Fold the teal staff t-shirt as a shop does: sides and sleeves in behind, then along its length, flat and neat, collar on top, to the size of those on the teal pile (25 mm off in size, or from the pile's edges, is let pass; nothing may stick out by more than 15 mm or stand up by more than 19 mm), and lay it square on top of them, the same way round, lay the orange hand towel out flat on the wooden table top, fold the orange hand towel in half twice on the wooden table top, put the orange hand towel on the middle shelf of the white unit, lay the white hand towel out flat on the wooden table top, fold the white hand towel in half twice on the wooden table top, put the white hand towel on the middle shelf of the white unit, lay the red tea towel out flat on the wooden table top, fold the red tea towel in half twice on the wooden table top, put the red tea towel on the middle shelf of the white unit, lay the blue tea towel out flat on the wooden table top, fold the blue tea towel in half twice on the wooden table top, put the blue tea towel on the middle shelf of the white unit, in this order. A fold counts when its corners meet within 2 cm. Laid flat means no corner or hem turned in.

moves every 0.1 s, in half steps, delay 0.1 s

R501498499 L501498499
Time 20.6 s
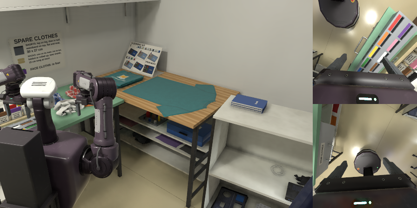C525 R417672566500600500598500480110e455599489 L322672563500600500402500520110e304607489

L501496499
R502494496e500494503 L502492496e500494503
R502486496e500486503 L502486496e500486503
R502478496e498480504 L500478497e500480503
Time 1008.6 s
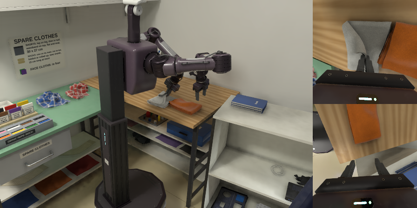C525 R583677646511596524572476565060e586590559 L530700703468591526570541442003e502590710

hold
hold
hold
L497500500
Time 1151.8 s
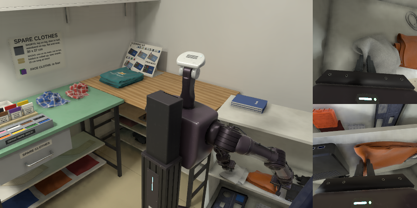C525 R708803577515581557411486543009e652693505 L643803617545580539578485439010e559694610

R496498498499502499504 L497498500501500501500
R497496497497504497514 L497498500503498503515
R500494497499504496503 L496498501502496506500
R500494497498504494510 L496498501502496506509
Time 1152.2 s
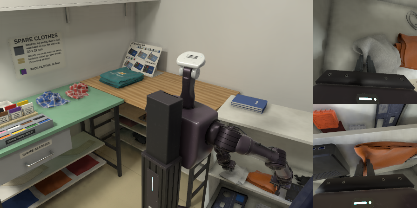C525 R709803576518581556412488546015e652692504 L643803618542581541580489441010e559694609

R500494497 L496496501502498506500
R500492497498502494504 L493492501503498503516
R500490494498504494500 L494488500503496503500
R498486494497504497507 L493486498503496503511
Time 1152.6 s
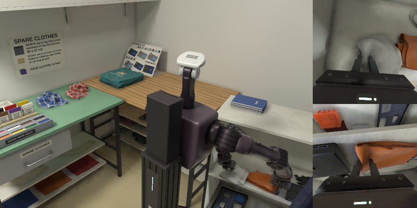C525 R709801576522581554413492548032e654690502 L642801618539582543581492442026e560693608

R498482494497502497500 L493484498503496503500
R498480491497502497500 L492482497503498503503
R498476491499504496500 L491478492503498503500
R494474490499502496504 L491474490
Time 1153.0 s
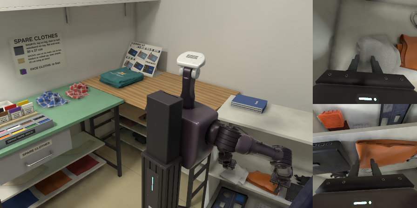C525 R709798574525582552414495550033e656685498 L641798617536582545582495443035e560692609

R490468485499502499500 L491468487500498503500
R486462481499502499500 L490462482500498503504
R484456479 L487458477503498503500
R483454478499500499503 L487456474
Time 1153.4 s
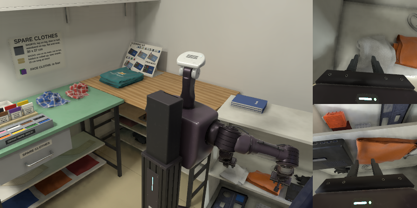C525 R706789570527582551414496551040e659678490 L639789612534582546583497445039e560688613

R484460479 L489462478501498501500
R487470485499502499500 L491470484
R493484493 L495482491
hold
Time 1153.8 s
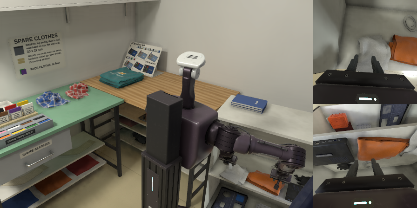C525 R704784567528582550415498552040e660673484 L637784609533582547584498445039e560686614

hold
R497498500
hold
hold
hold
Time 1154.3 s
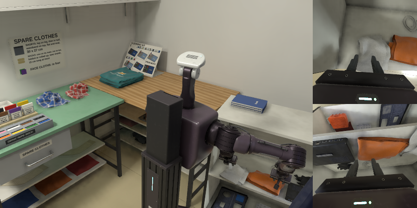C525 R704784567528582550415497552040e660673483 L637784609533582547584498445039e560686614

L499500499
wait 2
L497498500
hold
R491496505 L493496495
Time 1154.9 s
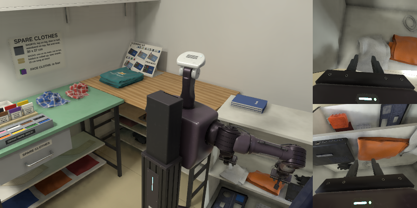C525 R704784567528582550415497552040e660673484 L637784609533582547584498445039e560686614

R481496512 L485492489499502499500
R466494522e502496514 L474488483499506499500
R453492528497500500500 L465486475499508499500
R445492535497500500503 L461484471497508500500
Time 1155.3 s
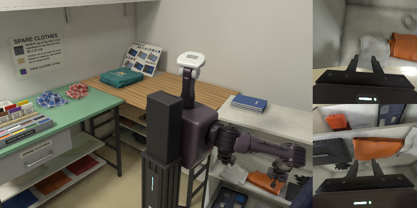C525 R697783572528582550414498552040e660672485 L632782605535582545581497442039e557685618

R444496536497502500500 L461482471496508498500
R444498536497502500500 L459484472497510497500
R444496536 L459486475499510499500e486486520
R444496536497500500500 L460488476499508499500
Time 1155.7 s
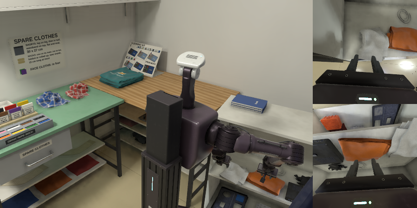C525 R684783581528583548415499553043e660673490 L623778598540582540576494436039e553683623

R444498536 L462488478499508499500
R445498538499502499500 L464490481496510498500
R447498536499502499500 L464490484496510498500
R447502536497500500500e494508545 L464490484499508499500
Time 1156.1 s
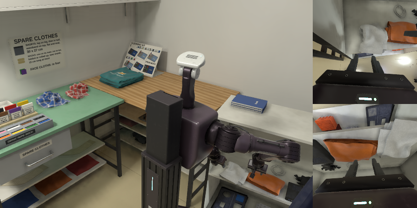C525 R674783588529584546416500554043e660675496 L616776594543583536572492431039e549681628

R445508538 L464490484499508499500
R448512538 L464492487499510499500
R448518535499500501500 L464494489499510499500
R450520537 L465494491499510499500
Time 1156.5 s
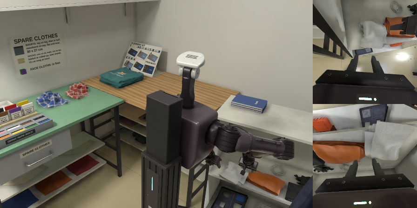C525 R662786596529584546415500553043e657679506 L608775591547583532567490426039e545678631

R448524535 L466494492499510499500
R456522531 L471494494499508499500
R464518526 L476496497499506499500
R478510517500500500500 L485498498
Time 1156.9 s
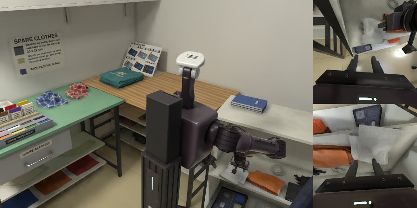C525 R652791604528585545415500553043e653684514 L601774590550582528562489422039e543674634

hold
hold
R499498499
hold
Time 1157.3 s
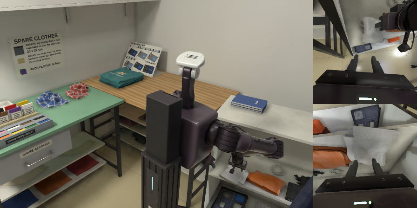C525 R652791604528585545415500553043e653685515 L601774590550582528562489422039e542674634

hold
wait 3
R495508497499500501500
R490518495
R486528494497500500500
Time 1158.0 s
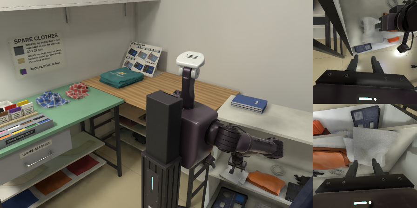C525 R650794604528585544415500553043e652686515 L601774590550582528562489422039e542674634

R486534494496500501497
R488530495
R493524495499500501500
R496522498
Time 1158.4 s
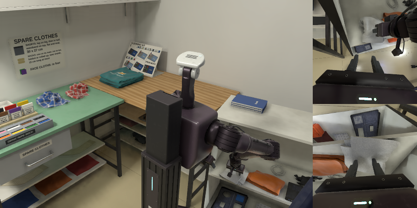C525 R648800603527586543415500553040e649690518 L601774590550582528562489422039e542674634

R500518500
R500514500
R500510500
R502504506
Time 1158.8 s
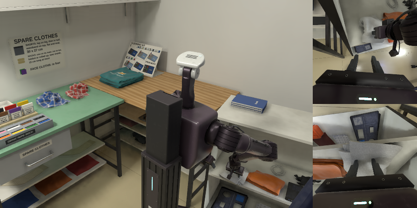C525 R649804603527586542415500553040e648692519 L601774590550582528562489422039e542674634

R505500509
R509498516
R514498522
R514498525
